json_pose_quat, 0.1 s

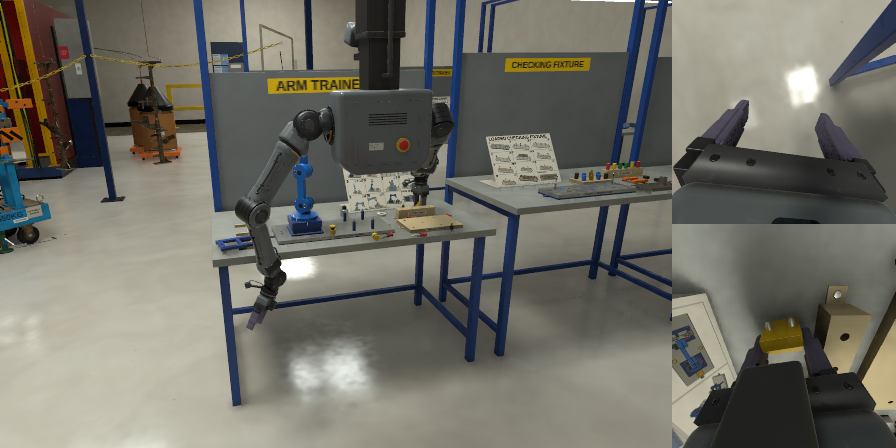R 621 -466 788, 0 -1 -100, -98 -18 0, 49. L 133 465 519, -8 46 -88, 87 -40 -28, 94. Base. Camera -1515 557 1456, 92 -24 -31, -26 -97 -2
{"right": {"position": [0.621, -0.466, 0.788], "rotation": [0.003, 0.768, -0.640, 0.005], "gripper": 0.049}, "left": {"position": [0.133, 0.465, 0.519], "rotation": [0.224, -0.831, -0.501, -0.089], "gripper": 0.094}, "base": [0.000, 0.000, 0.000]}

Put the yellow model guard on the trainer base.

{"right": {"position": [0.621, -0.466, 0.794], "gripper": 0.039}}
